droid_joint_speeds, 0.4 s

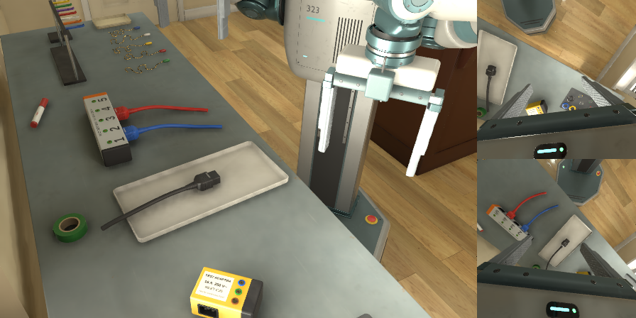R joints 138 39 -105 105 -50 97 -116, 483 -199 323, 0 0 -100, 0 100 0, 128. L joints 119 34 -100 88 -66 97 -127, 626 204 232, 0 0 -100, 0 100 0, 128. Torso joints 598. Camera 1195 265 648, -70 -35 -62, -45 89 -1

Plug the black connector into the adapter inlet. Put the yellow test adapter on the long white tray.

[-0.04, -0.02, -0.03, 0.00, -0.02, -0.03, 0.06, 0.33, -0.02, -0.05, -0.02, -0.10, 0.03, 0.02, 0.08, 0.23, 0.000]
